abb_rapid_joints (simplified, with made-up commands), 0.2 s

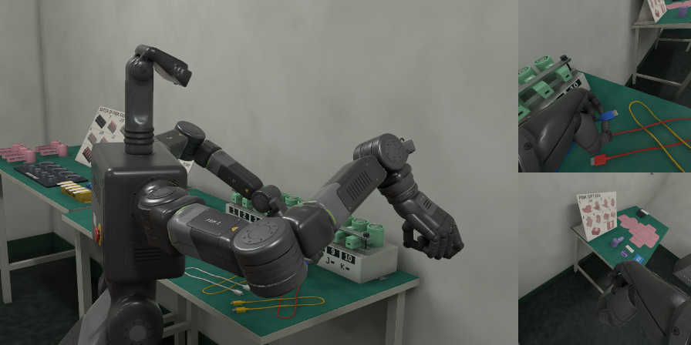R joints 106 77 -80 105 -109 91 -100, 471 -432 323, 15 25 -96, 65 -76 -10, 14, tips 17 27 106, 17 67 108, 6 44 75, -10 40 66, -22 39 60. L joints 95 55 -121 103 -99 19 -139, 484 176 61, -13 -39 -91, -95 31 0, 4, tips 18 -35 106, 18 -63 108, 6 -45 66, -10 -43 58, -22 -41 52. Torso joints 298. Base. Camera -223 -1428 776, 32 91 -25, 94 -33 1
T_ROB_R: MoveAbsJ [105.9,76.7,-80.2,105.2,-108.6,90.9,-99.5], v10, fine, tool0;
T_ROB_R: g_MoveTo 13.9;
T_ROB_R: Set_thumb [17.4,26.7,106.2];
T_ROB_R: Set_index [17.4,67.4,107.8];
T_ROB_R: Set_middle [6.3,43.8,74.5];
T_ROB_R: Set_ring [-10.2,40.2,65.7];
T_ROB_R: Set_little [-21.6,38.9,59.7];
T_ROB_L: MoveAbsJ [94.9,55.5,-120.6,102.9,-98.8,18.8,-138.5], v10, fine, tool0;
T_ROB_L: g_MoveTo 3.6;
T_ROB_L: Set_thumb [17.9,-35.2,105.5];
T_ROB_L: Set_index [17.7,-63.0,107.6];
T_ROB_L: Set_middle [6.4,-44.6,65.7];
T_ROB_L: Set_ring [-9.6,-42.5,57.8];
T_ROB_L: Set_little [-21.9,-41.1,52.4];
Set_torso [297.9];
Set_base [0.0,0.0,0.0];

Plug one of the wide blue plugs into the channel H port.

T_ROB_R: MoveAbsJ [106.0,76.6,-80.2,105.2,-108.6,91.0,-99.5], v10, fine, tool0;
T_ROB_R: Set_thumb [17.3,25.9,106.8];
T_ROB_R: Set_index [17.1,67.9,108.2];
T_ROB_R: Set_middle [6.3,43.1,74.5];
T_ROB_R: Set_ring [-10.4,40.7,65.5];
T_ROB_R: Set_little [-21.2,39.1,59.8];
T_ROB_L: MoveAbsJ [89.0,58.3,-113.1,106.9,-123.6,25.6,-110.4], v150, fine, tool0;
T_ROB_L: g_MoveTo 0.6;
T_ROB_L: Set_thumb [18.1,-37.2,104.9];
T_ROB_L: Set_index [18.0,-60.9,106.8];
T_ROB_L: Set_middle [6.5,-44.6,65.8];
T_ROB_L: Set_ring [-9.8,-42.2,56.9];
T_ROB_L: Set_little [-21.7,-41.0,52.4];
Set_base [-0.1,0.2,0.0];
